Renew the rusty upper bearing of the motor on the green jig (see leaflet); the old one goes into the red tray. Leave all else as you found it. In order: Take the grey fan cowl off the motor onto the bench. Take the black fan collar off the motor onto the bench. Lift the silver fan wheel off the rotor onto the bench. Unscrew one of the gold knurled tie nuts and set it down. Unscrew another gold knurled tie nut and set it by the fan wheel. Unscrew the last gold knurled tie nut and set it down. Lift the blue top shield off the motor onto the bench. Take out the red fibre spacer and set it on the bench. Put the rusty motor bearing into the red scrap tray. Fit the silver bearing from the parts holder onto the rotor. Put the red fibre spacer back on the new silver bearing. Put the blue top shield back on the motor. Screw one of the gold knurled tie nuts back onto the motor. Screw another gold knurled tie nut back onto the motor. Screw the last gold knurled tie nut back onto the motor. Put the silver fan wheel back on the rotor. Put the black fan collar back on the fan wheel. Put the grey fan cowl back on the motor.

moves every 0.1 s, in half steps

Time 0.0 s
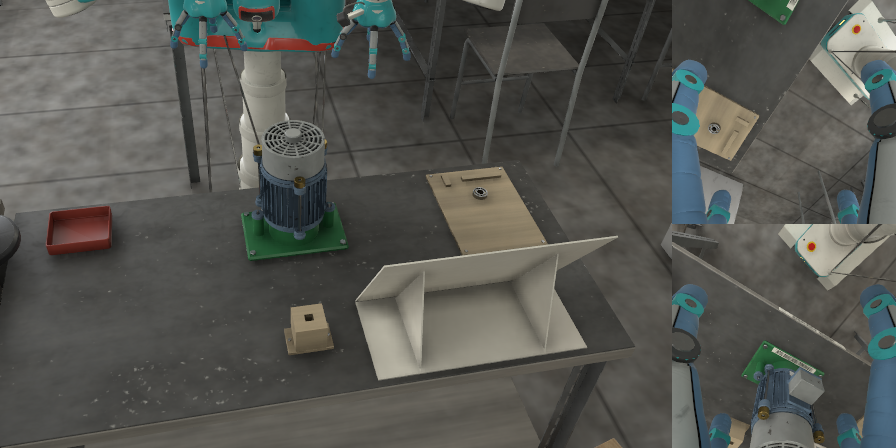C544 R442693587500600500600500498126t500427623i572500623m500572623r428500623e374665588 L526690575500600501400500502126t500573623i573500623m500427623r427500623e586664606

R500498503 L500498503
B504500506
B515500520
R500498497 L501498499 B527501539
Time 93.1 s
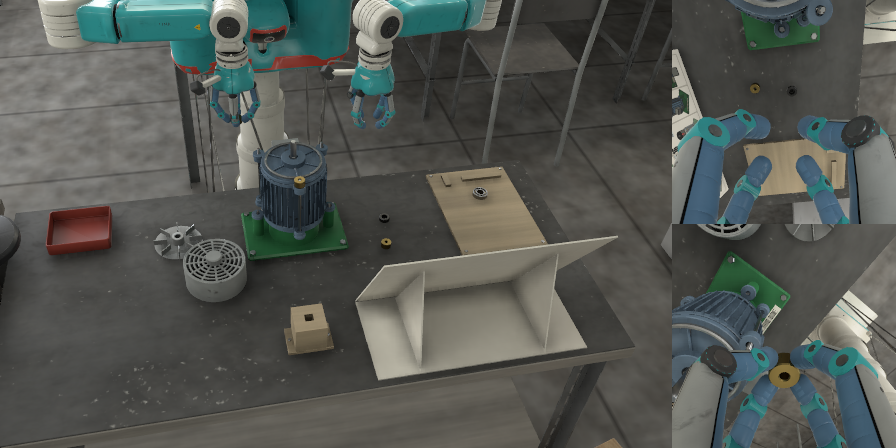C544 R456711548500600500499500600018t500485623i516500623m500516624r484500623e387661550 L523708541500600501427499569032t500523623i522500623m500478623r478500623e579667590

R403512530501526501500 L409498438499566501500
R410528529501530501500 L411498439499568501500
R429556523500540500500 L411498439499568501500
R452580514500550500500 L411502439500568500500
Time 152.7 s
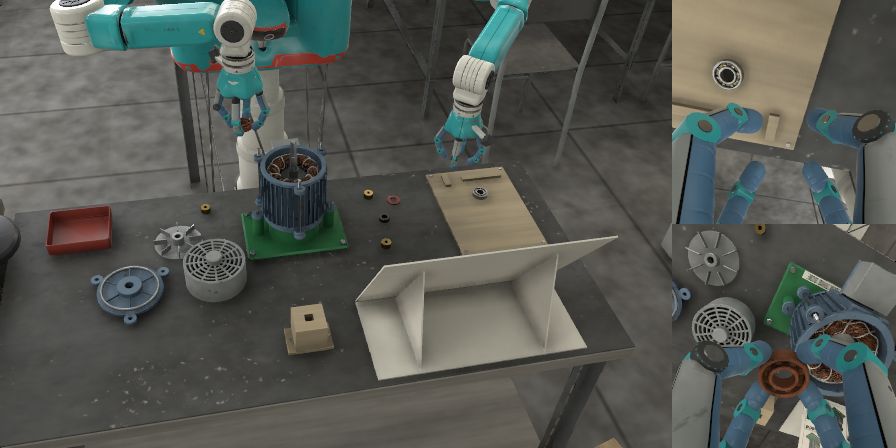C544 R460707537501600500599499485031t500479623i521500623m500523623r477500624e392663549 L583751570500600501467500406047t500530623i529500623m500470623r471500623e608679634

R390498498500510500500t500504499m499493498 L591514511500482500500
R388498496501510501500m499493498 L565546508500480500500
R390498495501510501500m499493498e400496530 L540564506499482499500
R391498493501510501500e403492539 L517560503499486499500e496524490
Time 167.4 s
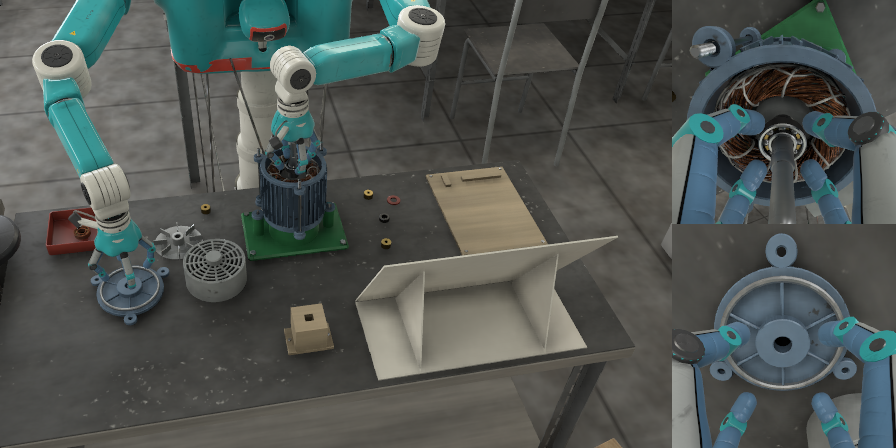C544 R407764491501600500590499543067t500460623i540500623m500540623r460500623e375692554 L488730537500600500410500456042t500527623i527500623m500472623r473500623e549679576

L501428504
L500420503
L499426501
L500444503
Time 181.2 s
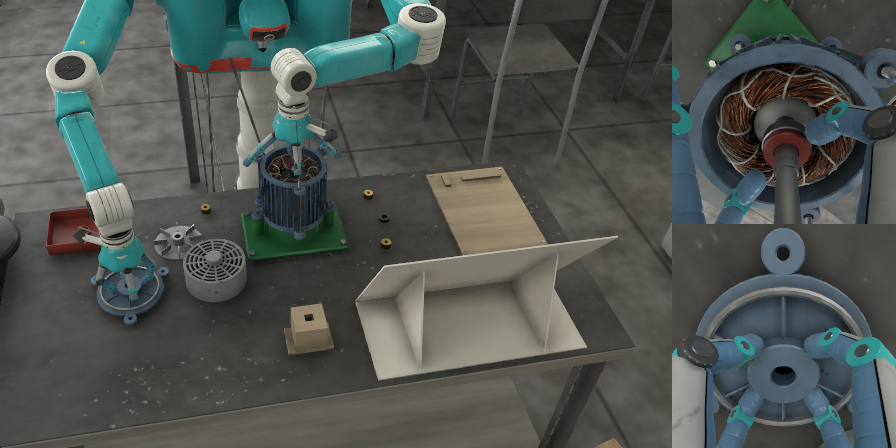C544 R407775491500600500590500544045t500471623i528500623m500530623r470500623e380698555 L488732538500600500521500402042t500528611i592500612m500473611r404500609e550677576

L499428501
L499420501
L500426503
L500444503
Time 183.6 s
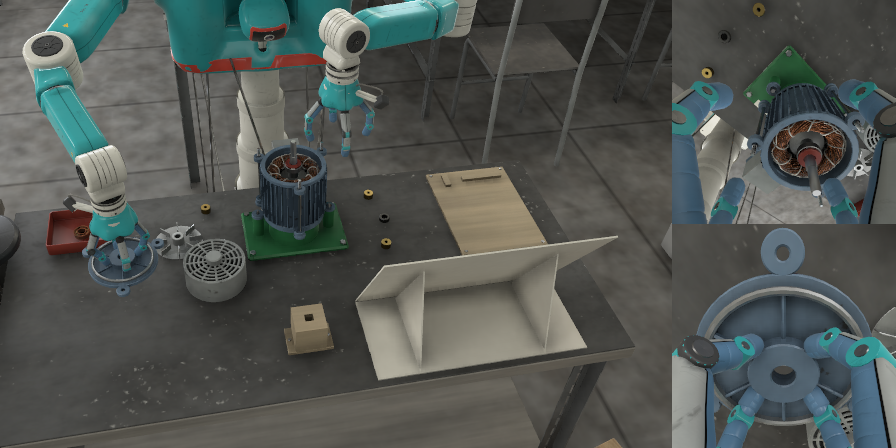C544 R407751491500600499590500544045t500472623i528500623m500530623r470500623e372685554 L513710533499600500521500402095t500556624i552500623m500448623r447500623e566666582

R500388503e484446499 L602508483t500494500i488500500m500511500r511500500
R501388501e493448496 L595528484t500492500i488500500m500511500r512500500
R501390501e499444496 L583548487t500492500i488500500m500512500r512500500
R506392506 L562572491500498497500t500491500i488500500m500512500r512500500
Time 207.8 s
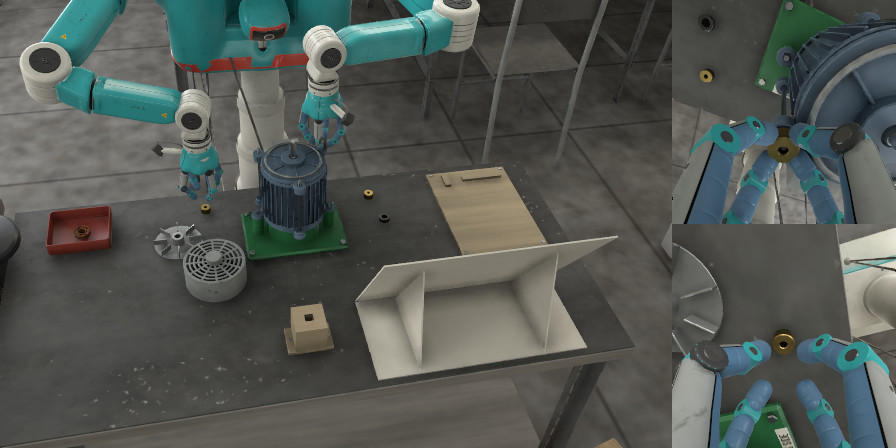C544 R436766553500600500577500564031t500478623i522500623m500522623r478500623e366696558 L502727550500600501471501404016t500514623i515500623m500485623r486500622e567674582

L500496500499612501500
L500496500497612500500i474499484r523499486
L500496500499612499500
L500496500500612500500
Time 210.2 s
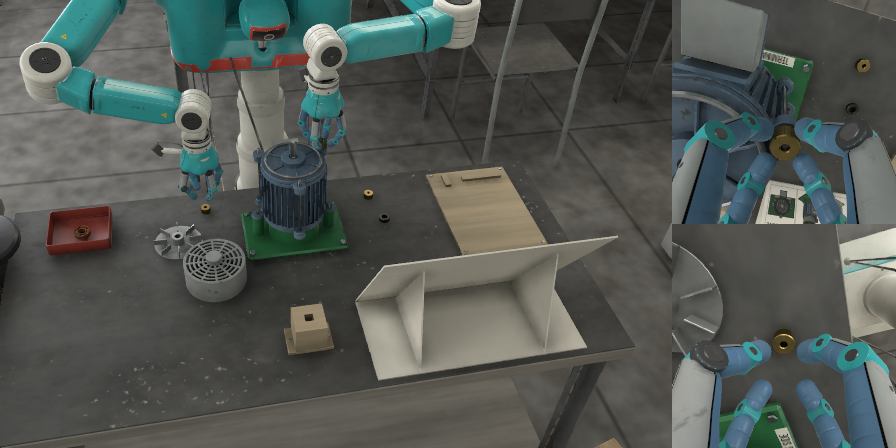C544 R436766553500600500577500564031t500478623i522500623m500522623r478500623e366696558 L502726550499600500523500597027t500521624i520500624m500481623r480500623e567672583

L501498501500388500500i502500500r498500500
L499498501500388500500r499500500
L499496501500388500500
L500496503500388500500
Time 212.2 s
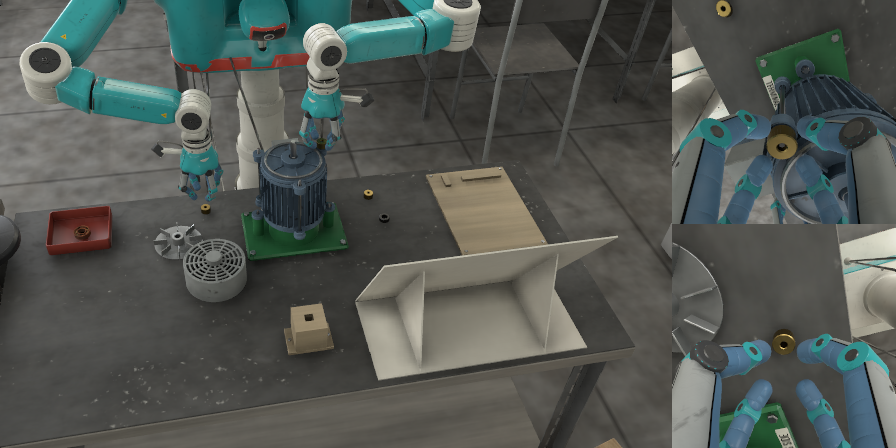C544 R436766553500600500577500564031t500478623i522500623m500522623r478500623e366696559 L502726550500600500570500428030t500522624i522500623m500478623r478500623e567674583

L499498501501388501500
L499498501500388500500
L500500503501396499500t500494500i495500500m500504500r504500500
L500500503500434500500i494500500m500505500r505500500
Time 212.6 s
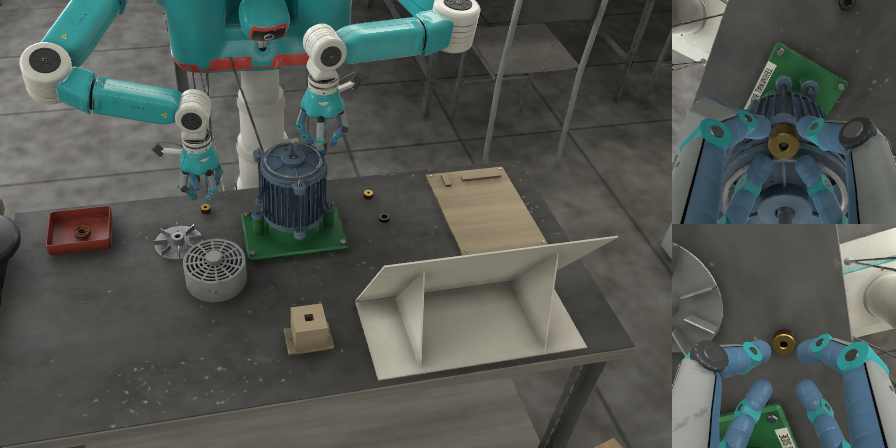C544 R436766553500600500577500564031t500478623i522500623m500522623r478500623e366696559 L502727550500600500600500501029t500521624i521500624m500479623r479500623e567675583

L501502501500474500500t500494499m500505500
Lt500494499i494500499m500505500r505500500
L499498501t500499500i498500500m500505500r505500500
Lm500501500r505500500
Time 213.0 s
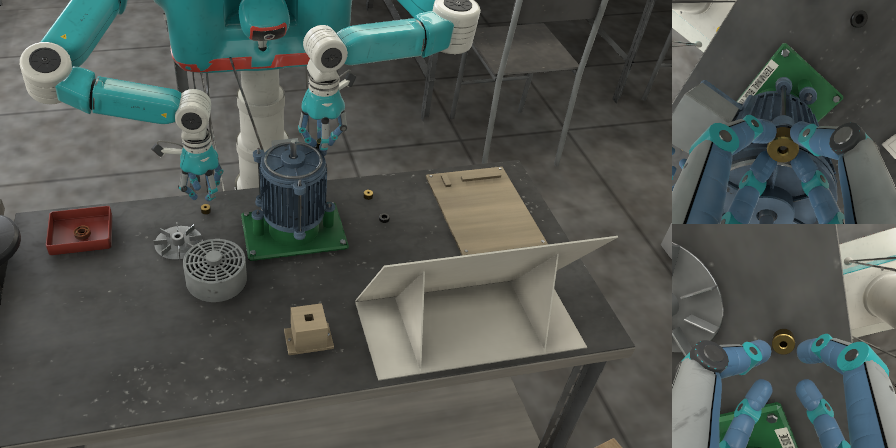C544 R436766553500600500577500564031t500478623i522500623m500522623r478500623e366696558 L502727550500600500599500513019t500516624i517500624m500483624r483500623e567675583

L499498501t500497499i497500499m500503499r502500499
Lt500490495i487500493m500512494r510500494
Lt500484491i478500487m500520488r519500488
L499498501500524500500t500485492i480500489m500519489r518500490
L499496501500568500500t500486493r517500491
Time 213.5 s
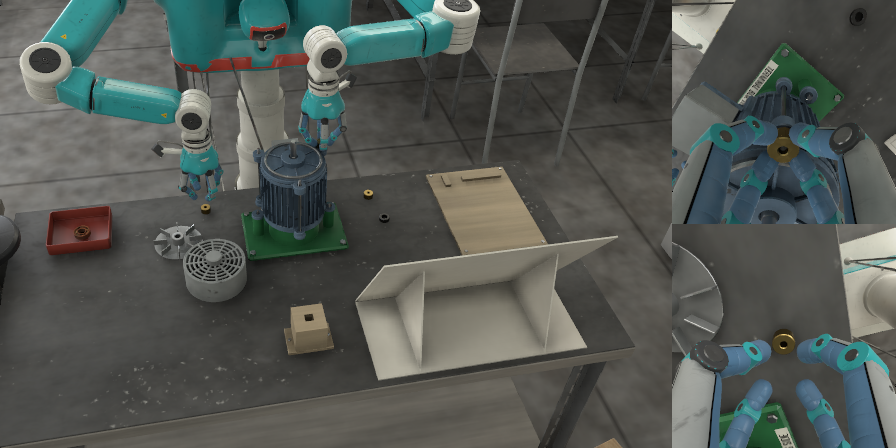C544 R436766553500600500577500564031t500478623i522500623m500522623r478500623e366696558 L502727550500600500600500506016t500515623i516500623m500485623r486500622e567675583

L499496501500600500500m500518490
L499496501499610501500
L499496501499612501500
L499496501499612501500
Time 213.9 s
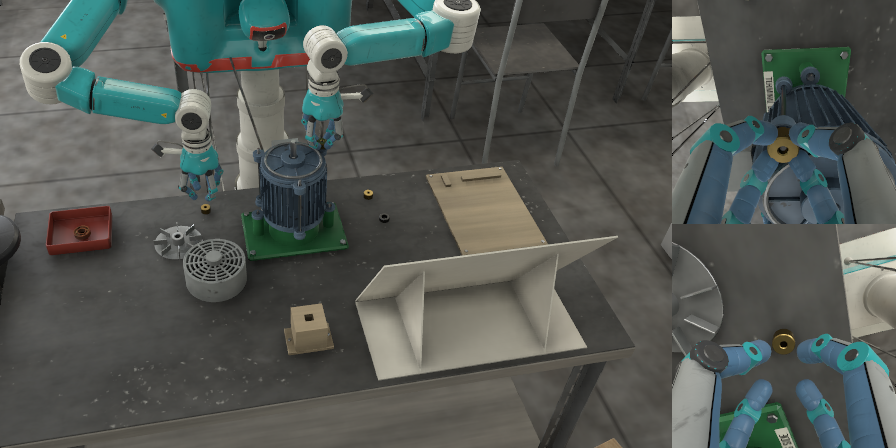C544 R436766553500600500577500564031t500478623i522500623m500522623r478500623e366696558 L502727550499600500575501434016t500515623i516500623m500485623r486500623e567675583

L499496501499612499500
L499496501499612499500
L500496500500612500500
L501496501499612501500
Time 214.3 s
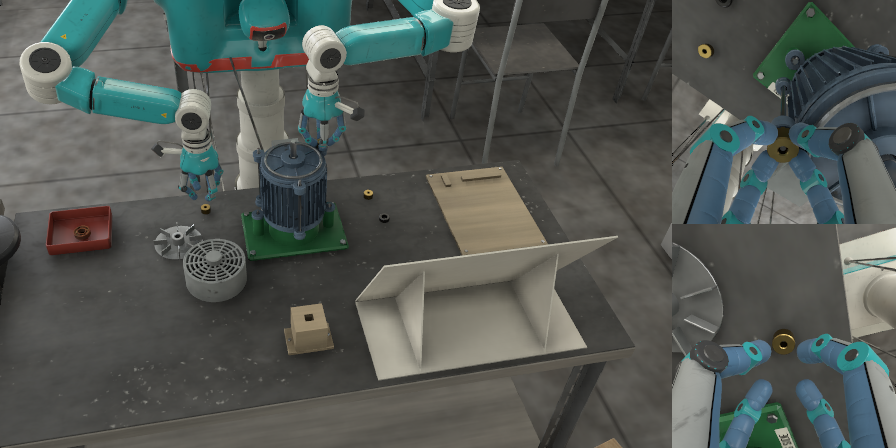C544 R436766553500600500577500564031t500478623i522500623m500522623r478500623e366696558 L502727550500600501502501400016t500514623i516500623m500485623r486500623e567674582

L501496501499612501500
L500496500500612500500t500485491i479501488m501521488r520501488
L500496500499612499500i479501488
L500496500497612500500t500483490i477501486m501523486r522501486
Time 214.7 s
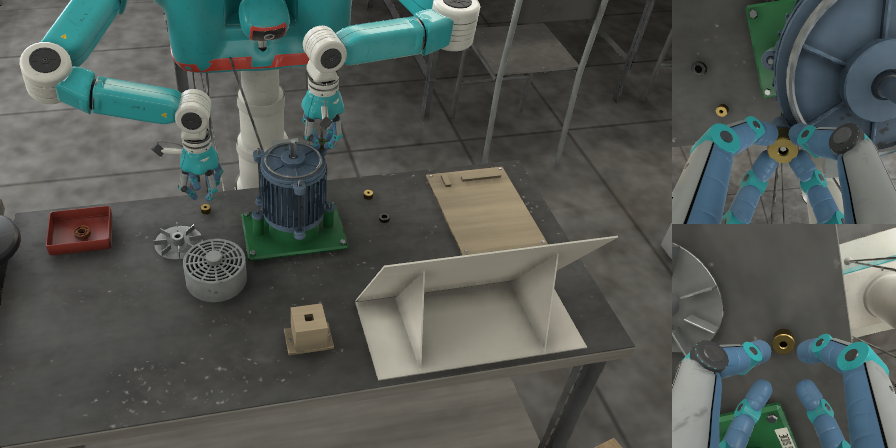C544 R436766553500600500577500564031t500478623i522500623m500522623r478500623e366696559 L502727550500600500428500431016t500514623i515500623m500485623r486500623e567674582

L500496500500612500500t500482489i475501484m501525484r524501485
L500496500500612500500r524501485
L500496500500612500500i475501485m501525484r524501485
L500496500499612501500i475501485m501525484r524501485
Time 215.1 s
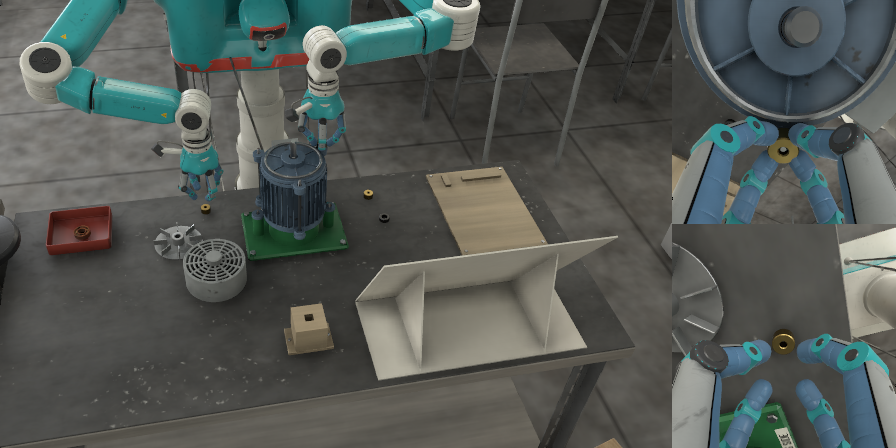C544 R436766553500600500577500564031t500478623i522500623m500522623r478500623e366696559 L502728550500600500400500507016t500514623i515500623m500485623r486500622e567673582

L500496500499612501500
L500496500499612501500
L500496500499612499500
L500496500499612499500
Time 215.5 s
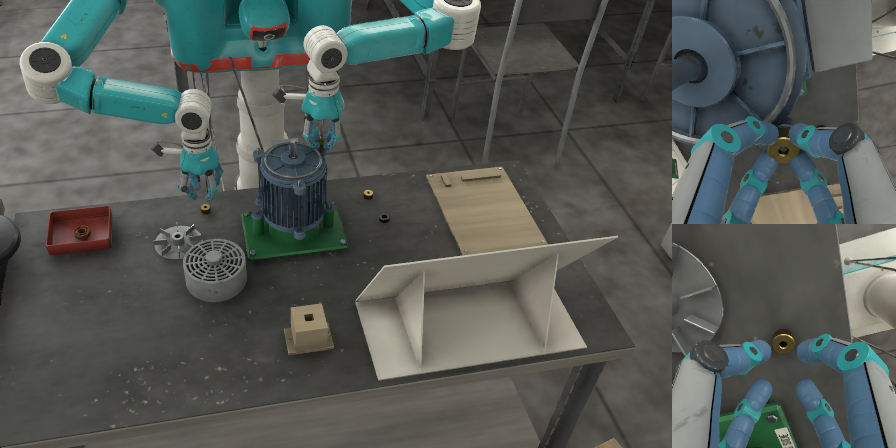C544 R436766553500600500577500564031t500478623i522500623m500522623r478500623e366696558 L502728550499600500430499572016t500514623i515500623m500485623r486500622e567673583

L499496499500612500500
L499496499500612500500
L499496501500612500500
L499496501499612501500
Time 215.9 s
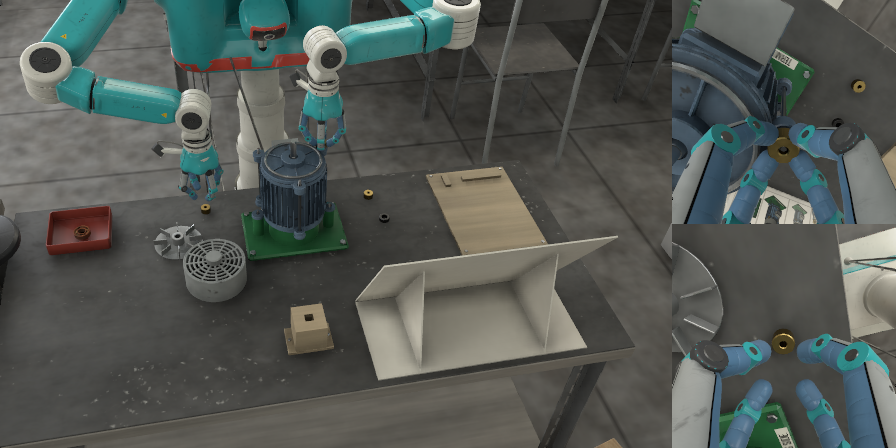C544 R436766553500600500577500564031t500478623i522500623m500522623r478500623e366696558 L502728550500600500516500599016t500514623i515500623m500485623r486500622e567673582

L497496500499612501500
L497496500500612500500
L499496501500586500500t500490495i487501493m500513493r513501493
L499494501500542500500t500499500i499500500m500501500r501500500
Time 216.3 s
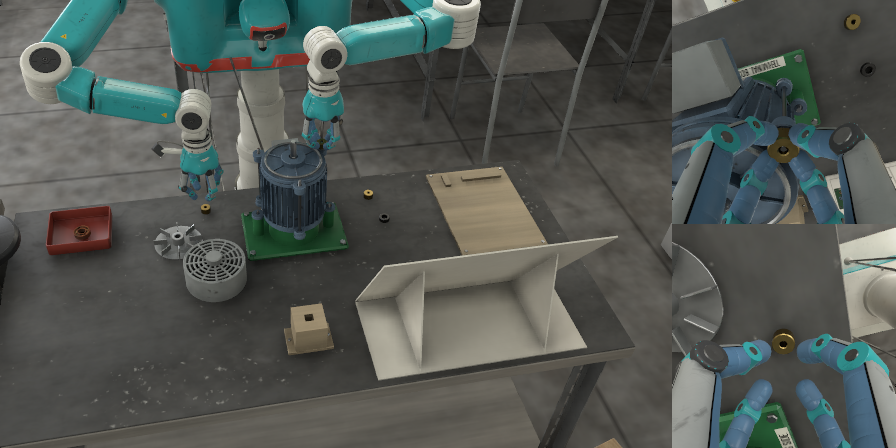C544 R436766553500600500577500564031t500478623i522500623m500522623r478500623e366696558 L502728550500600500580500560016t500515623i515500623m500485623r486500623e567672583

L499494501500486500500t500502500i501500500m500499500r499500500
L499494501500432500500t500503500i502500500m500497500r497500500
L499494501500398500500t500503499i503500499m500496499r497500499
L499494501500388500500t500504499i505500499m500495499r495500499
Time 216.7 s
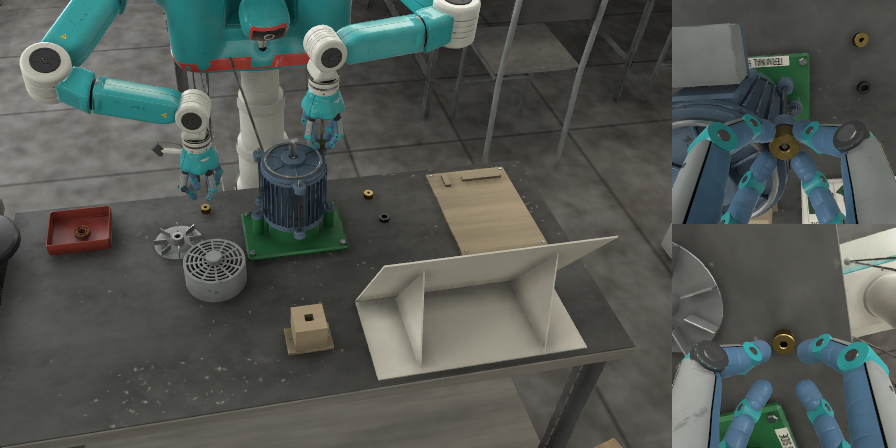C544 R436766553500600500577500564031t500478623i522500623m500522623r478500623e366696558 L502727550500600500551500586022t500518623i518500623m500482623r483500623e567672583

L500494503500388500500t500504500i504500500m500496500r495500500
L500496503500390500500t500503500
L501498501500390500500r498500501
L500498503500388500500
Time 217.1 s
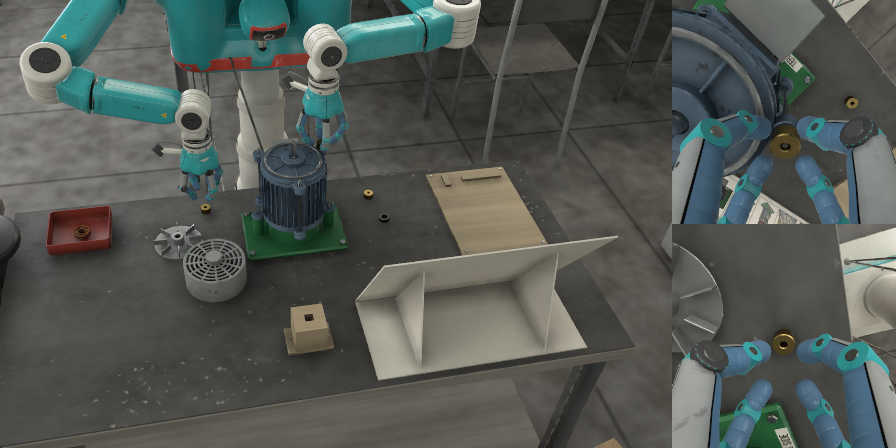C544 R436766553500600500577500564031t500478623i522500623m500522623r478500623e366696558 L502727550500600500472500596030t500522623i521500623m500479623r478500623e567672583

L499498501500388500500
L499498501500388500500
L500496503501388501500
L500496503501388501500
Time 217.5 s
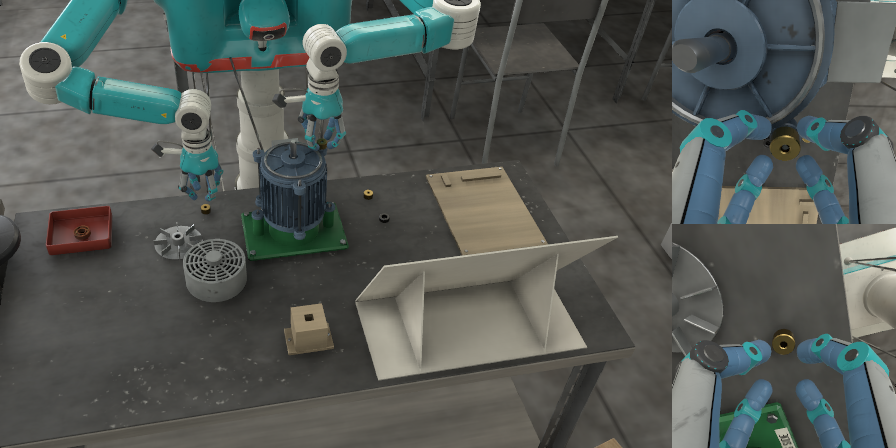C544 R436766553500600500577500564031t500478623i522500623m500522623r478500623e366696558 L502727550499600500410500543030t500522623i521500623m500479623r478500623e567673583

L501498501501388499500
L500498500501390499500
L499496501500390500500e499494499
L500496503500388500500
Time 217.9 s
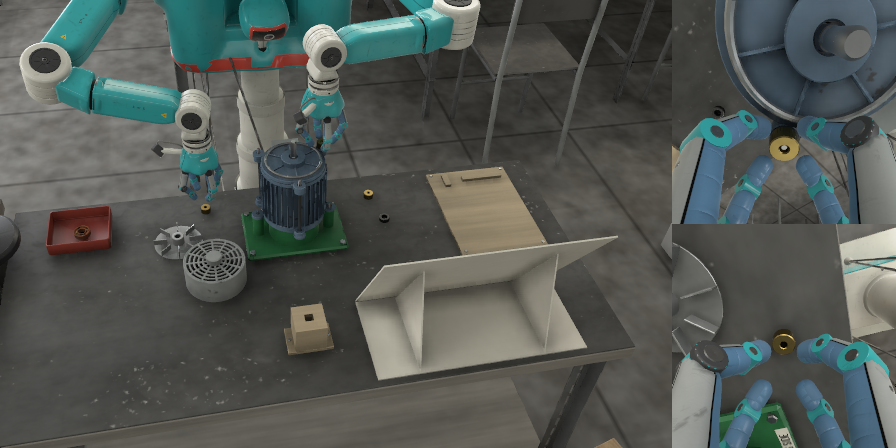C544 R436766553500600500577500564031t500478623i522500623m500522623r478500623e366696558 L502727550500600500407500463030t500522623i521500623m500479623r478500623e567673582

L500496503500388500500
L499496501500388500500
L500498503500390500500
L500498503500390500500
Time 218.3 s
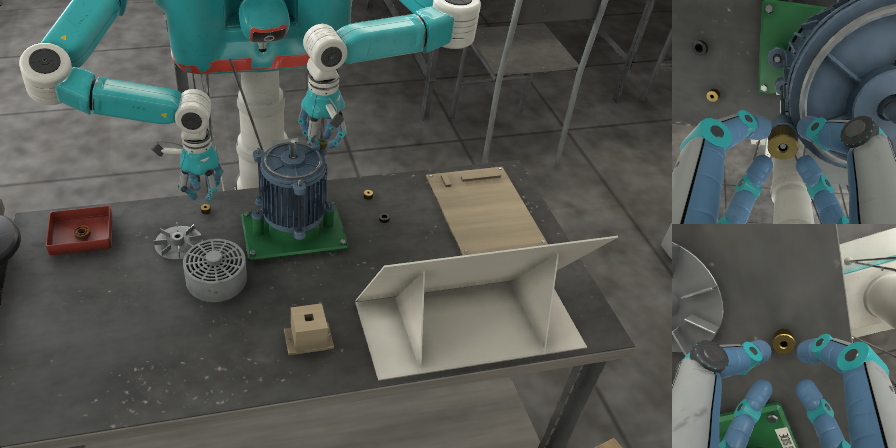C544 R436766553500600500577500564031t500478623i522500623m500522623r478500623e366696558 L502727550499600500464500407030t500522623i521500623m500479623r478500623e567672583

L499498501500388500500
L499498501500388500500
L500498500501388499500
L501496501501388499500
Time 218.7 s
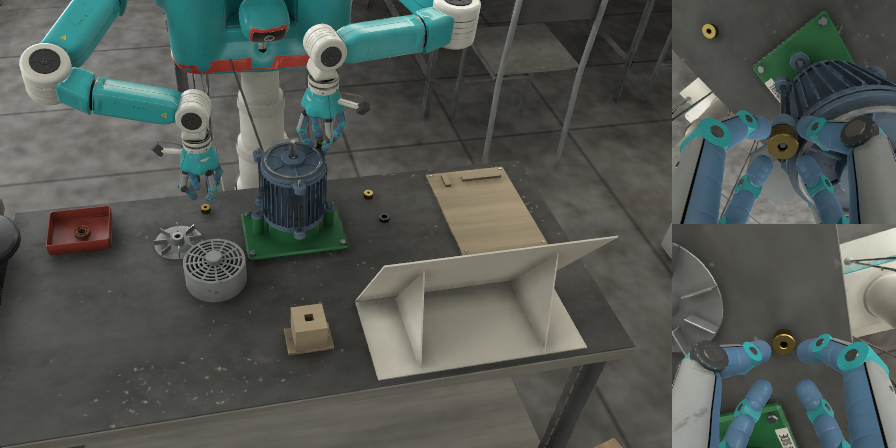C544 R436766553500600500577500564031t500478623i522500623m500522623r478500623e366696558 L502727550500600500545500411030t500522623i521500623m500479623r478500623e567673582

L500496503500388500500
L500496503500390500500
L499498501500390500500
L499500501500388500500
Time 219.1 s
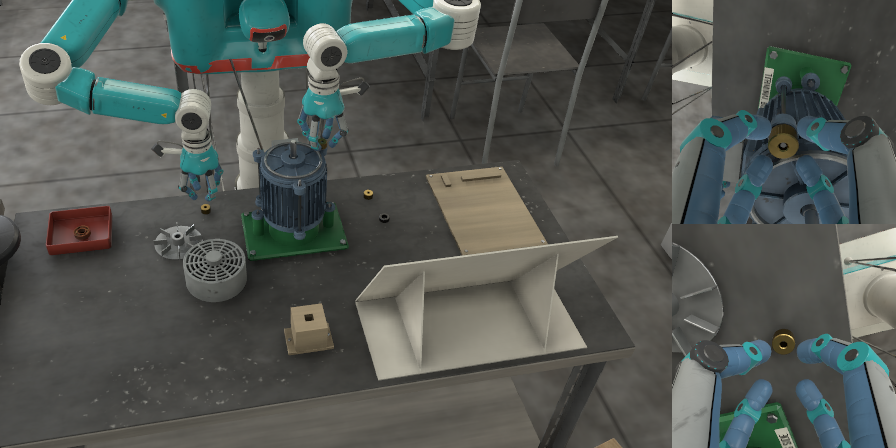C544 R436766553500600500577500564031t500478623i522500623m500522623r478500623e366696558 L502727550500600500596500472030t500522623i521500623m500479623r478500623e567673582

L499502501500412500500t500495500i495500500m500504500r505500500
L500502503500456500500
L501500501500486500500i495500500r505500500
L501500501t500495500i494500500m500504500r506500500
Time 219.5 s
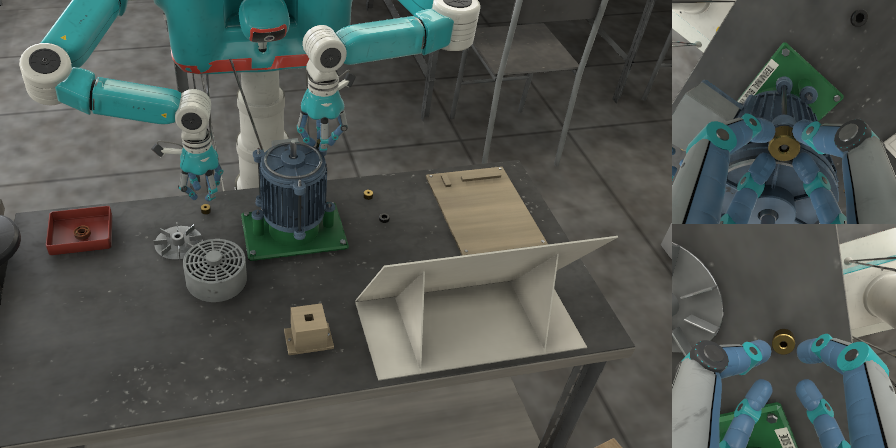C544 R436766553500600500577500564031t500478623i522500623m500522623r478500623e366696558 L502727550500600500599500513022t500518623i518500623m500482623r482500623e567674582

Lt500495500i497500500m500504500r506500500
Lt500501500i500500499r506500500
L499498501t500497498i493500497m500504498r506500497
R501508501 L499498501500526500500t500490494i483500491m500514492r515500491
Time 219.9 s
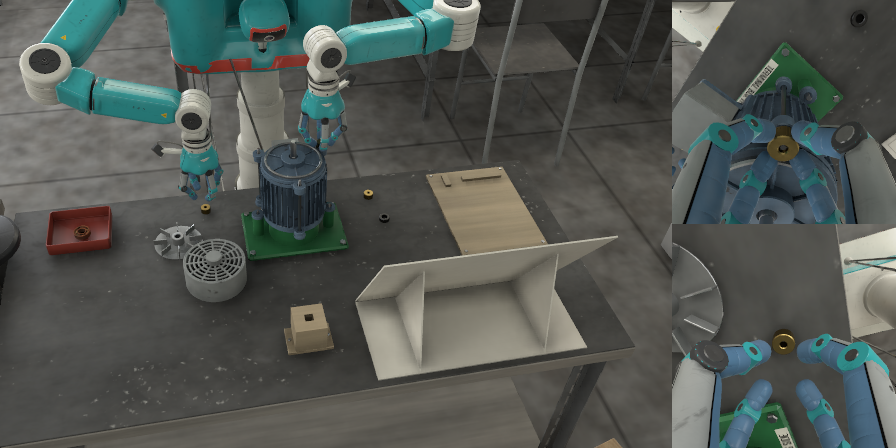C544 R436766553500600500577500564031t500478623i522500623m500522623r478500623e366696558 L502727550500600500599500513020t500517623i517500624m500484623r485500624e567674582

R501524501 L500498503500570500500t500486493i478500489m500518490r519500488
R500536503 L500496503500600500500i480500489m500516491r518500489
R500540503 L499496501500610500500
R501538501500500497500 L499496501500612500500
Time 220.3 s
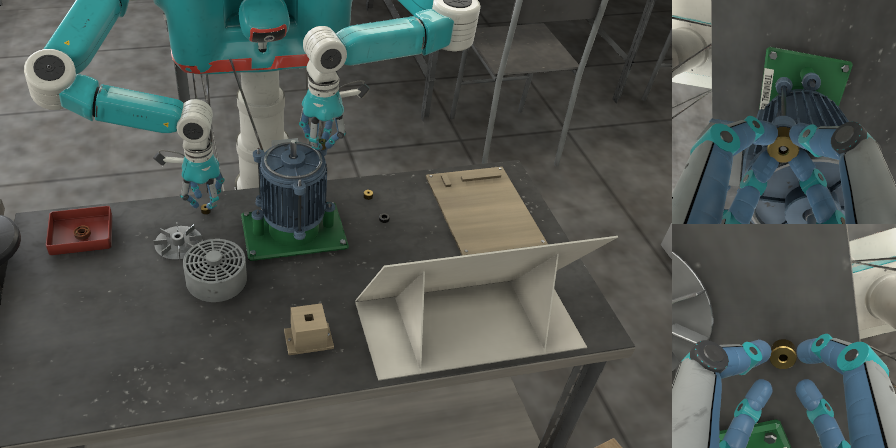C544 R437773553500600500577500564031t500478623i522500623m500522623r478500623e367700559 L502728550500600500587500451017t500515622i516500623m500485622r486500623e567674582

R500528503 L500496503499612501500m500516491
R499516501 L500496503499612501500
L501496501497612500500
L500496500499612499500
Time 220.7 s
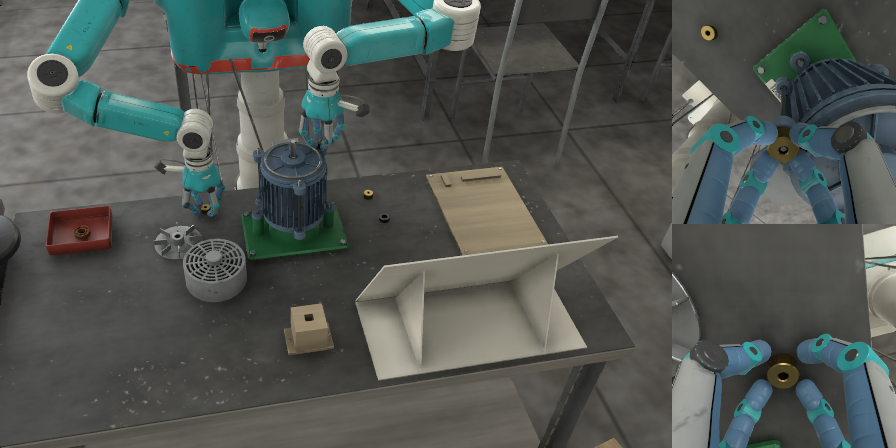C544 R437778553501600500577499564031t500478623i522500623m500522623r478500623e367703560 L502728550499600500523500403017t500515622i515500623m500485622r486500623e567673583

L500496500500612500500
L500496500500612500500t500486493i478500488m500519489r520500488
L500496500499612501500t500485492i476500486m500521488r523500486
L500496500497612500500t500483491i474500484m500523486r525500484
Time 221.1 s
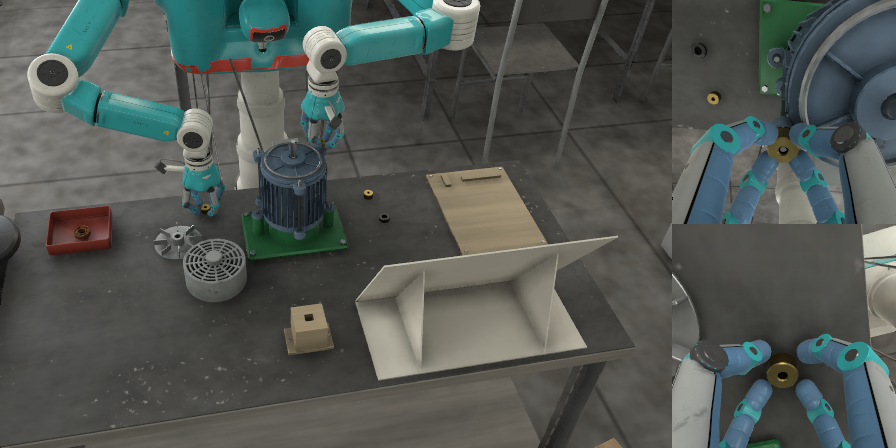C544 R437778554501600500577499564031t500478623i522500623m500522623r478500623e367703560 L502728550500600500443500418016t500515622i515500623m500485622r486500623e567673582

L500496500499612501500
L500496500500612500500
L500496500500612500500
L500496500497612500500
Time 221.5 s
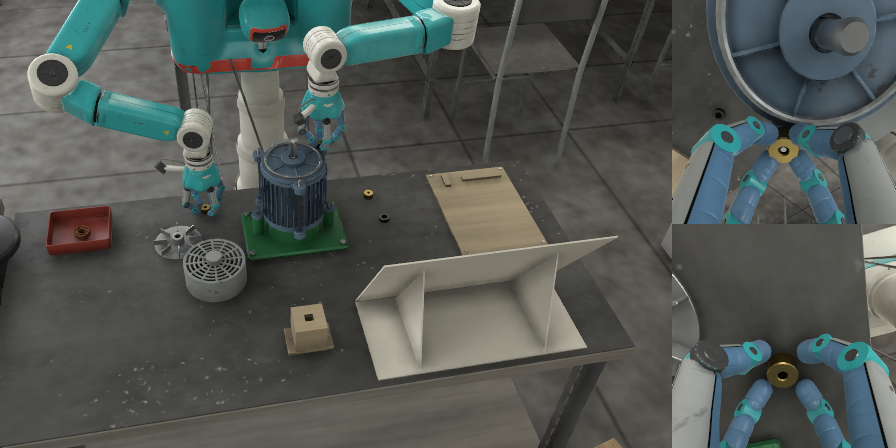C544 R437778553501600500577499564031t500478623i522500623m500522623r478500623e367703560 L502728550500600501401500487016t500514623i515500623m500485622r486500623e567673582

L500496500499612501500
L500496500500612500500
L499496499500612500500
L497496500499612499500
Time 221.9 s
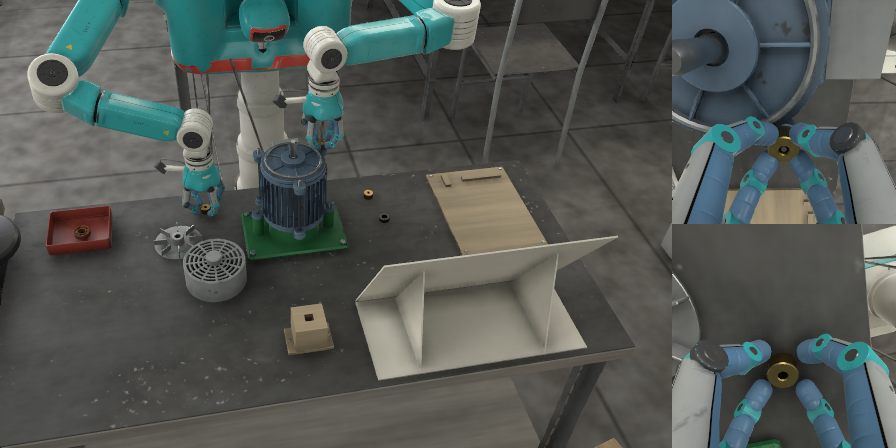C544 R437778553501600500577499564031t500478623i522500623m500522623r478500623e367703560 L502728550500600501423499564016t500515623i515500623m500485622r486500623e567673583

L499496501497612500500
L499496501500612500500
L499496501500612500500
R500498503 L499496501500612500500
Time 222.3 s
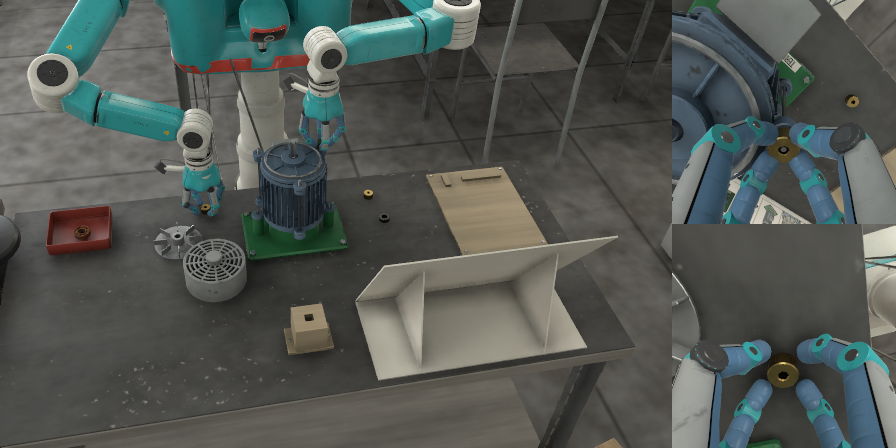C544 R437778553501600500577499564031t500478623i522500623m500522623r478500623e367703560 L502728550500600500495500600016t500515623i515500623m500485622r486500623e567673583

L499496501500614500500
L499496501500614500500
L499496501499614501500
L499496501497588500500
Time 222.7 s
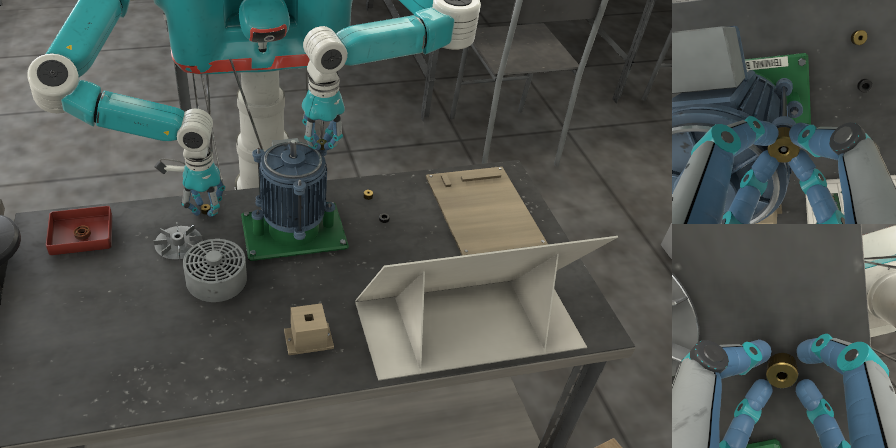C544 R437778554501600500577499564031t500478623i522500623m500522623r478500623e367703560 L502728550499600501571500571016t500515623i515500623m500485622r486500623e567673583

L499496501499544499500t500484491i477501486m501520488r523501486
L499498501500494500500t500483489i475501484m501523486r525501484
Li474501484r525501484
Li475501484m501522486
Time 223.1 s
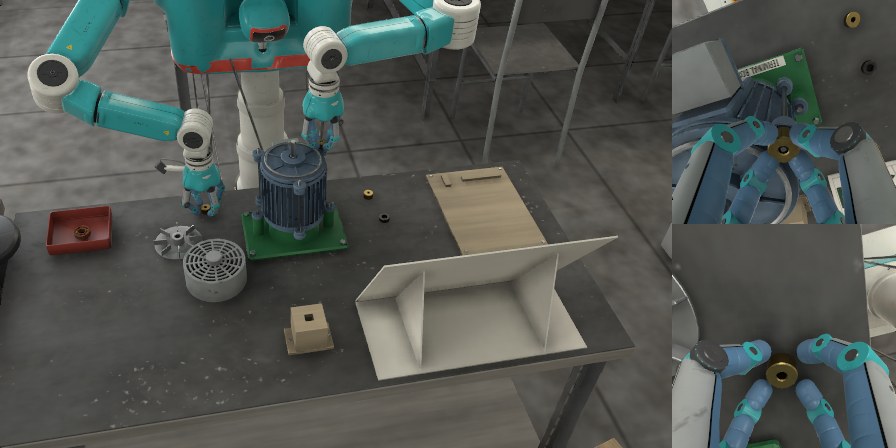C544 R437778554501600500577499564031t500478623i522500623m500522623r478500623e367703560 L502728550499600500577500563016t500515623i515500623m500486622r486500623e567673583

Lt500483490i475501484m501522486r525501484
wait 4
Rt500504500i497500500m500497500r503500500 Lt500486492i479501488m501518490r520501488
R499498501499500501500t500505500i495500500m500495500r505500500 Lt500494497i491500496m500507496r508500496
Rt500505500 Lt500501500i501500500m500499500r499500500
Rt500505500i495500500m500495500r505500500 Lt500502500i502500500m500498500r498500500
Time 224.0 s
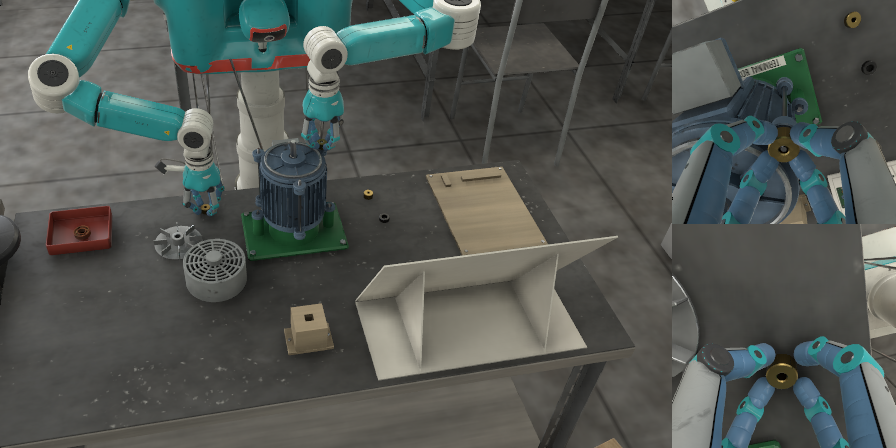C544 R436778554500600500577500564023t500482623i518500623m500519623r481500623e367703560 L502728550499600500577500563018t500516623i516500623m500485622r485500623e567673583

Rt500505500i495500500m500495500r505500500 Lt500503500i503500500m500497500r497500500
Rt500502500i495500500m500495500r501500500 L500498503t500504500i504500500m500496501r497500500
Rt500500499i497500500m500500499 Lt500505500i505500500m500493501r494500500
Rt500505497i495500497m500494497r507500497 Lt500503500m500492502r495500500
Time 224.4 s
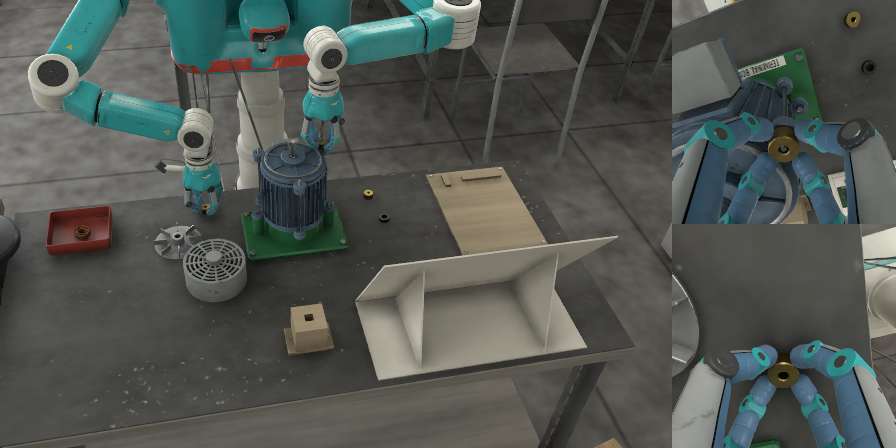C544 R437778554500600500577500564020t500484624i515500624m500517624r482500624e367703560 L502728550499600500578500563024t500521623i520500623m500483622r481500623e567673583

R500494500t500509496i491500495m500490495r512500495 L499494501500498500500i502500500m500491502
R501478501500498500500t500508497i492500496m500491496r510500496 L500474500500490500500m500491502
R501458501500494500500t500506498i493500497 L500452500500478500500m500491502
R499436501500478500500i494500497m500492497r508500497 L503432503501452499500m500499501
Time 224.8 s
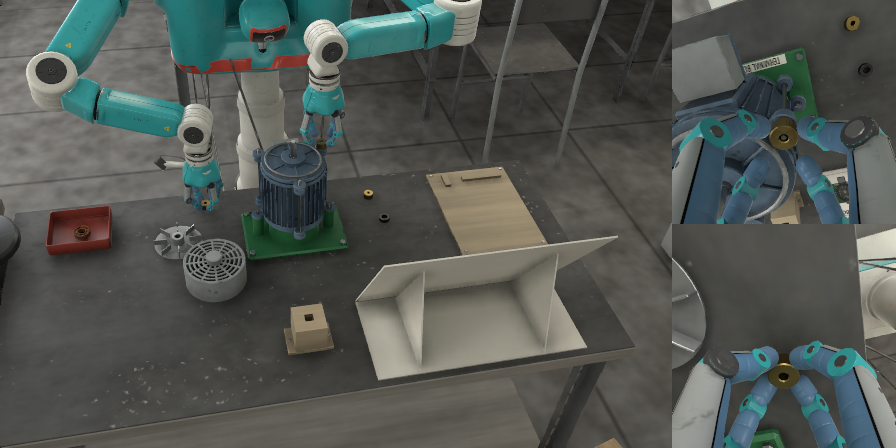C544 R437774554500600500575500566018t500485623i515500623m500516623r484500623e367701559 L502723550499600500572501569034t500522623i522500623m500475623r478500623e567670583

R499416501500462500500t500505498m500493497 L507426507501428499500m500503500
R500402500500450500500r507500497 L521440515499416499500
R500394500501446501500 L538460527499412499500
R501392501501444501500 L555478538500412500500
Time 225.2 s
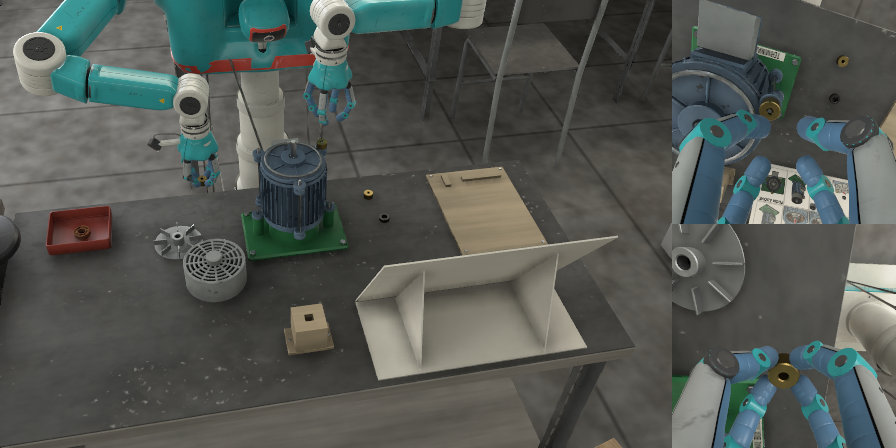C544 R436754553500600500549500587018t500485624i515500623m500516623r484500624e365687556 L507711553500600500522500598032t500522623i522500623m500477623r478500623e571663585

R501392501500444500500i495500498 L565490545500412500500
R499394501500446500500 L567500546501412501500
R501394501500446500500 L564506544500412500500
R508394500500442500500 L557514539500412500500e548492548
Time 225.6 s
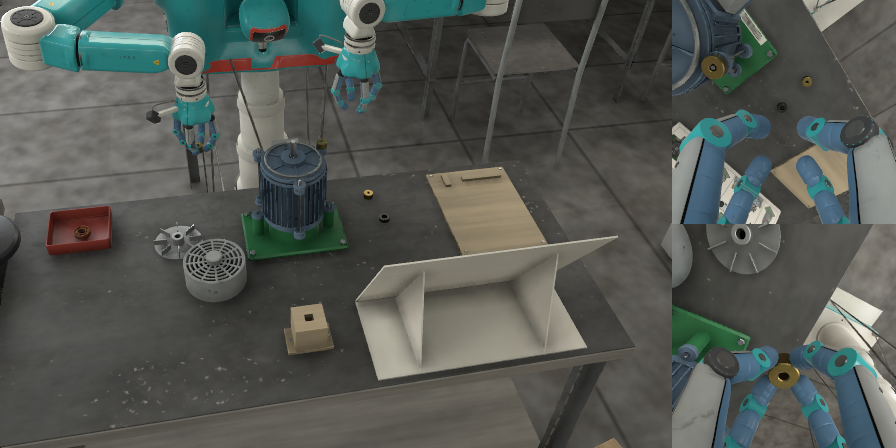C544 R437731554500600500510500600018t500485624i515500623m500516623r484500624e364673555 L521710562500600500458500591031t500522623i522500623m500477623r478500623e585661596

R518398496500436500500 L547524535500412500500e541494544
R542412486501432501500 L538534530500412500500
R568432480501428501500 L531544523501412501500
R588460474500432500500 L521556513501412501500
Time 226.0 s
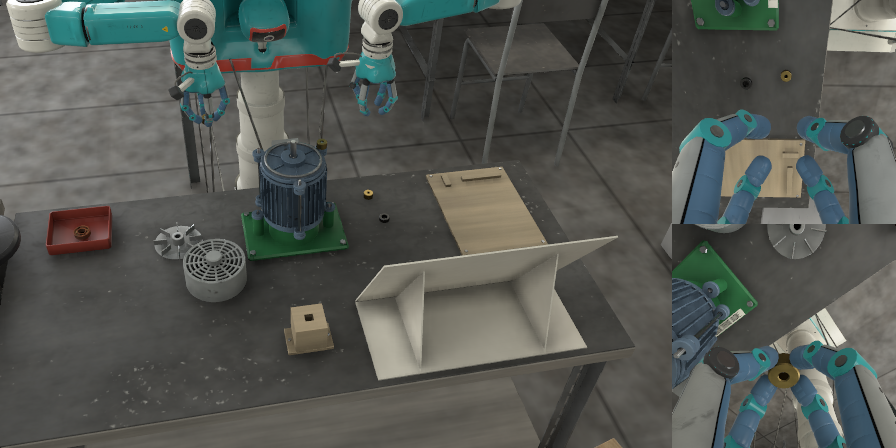C544 R445713551500600500460500592018t500485624i515500623m500516623r484500624e374664552 L529718568500600500411500546031t500522623i522500623m500477623r478500623e593662604

R595482473500438500500 L511566508500412500500
R596498471500440500500 L503574506500414500500
R590510474499442499500i493500497r508500496 L500578503500414500500
R561524484499452499500t500506497m499492497r509500496e558512496 L499580501500412500500
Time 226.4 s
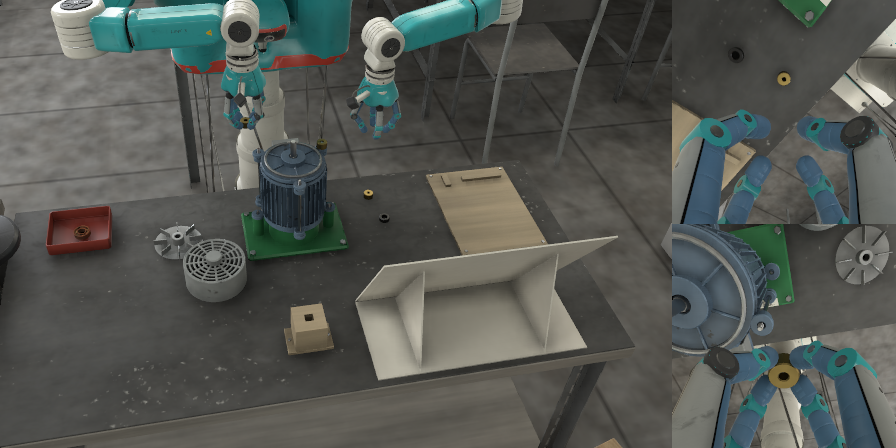C544 R464711545499600501428499569018t500485624i515500623m500516623r484500624e394665549 L531732569500600500400500491031t500522623i522500623m500477623r478500623e594671604

R528534494499464499500t500507497i492500496m499491496e525514497 L499578501500412500500
R506524500499482499500 L497578503500412500500
L499580501500412500500e493552499
L500578500500412500500
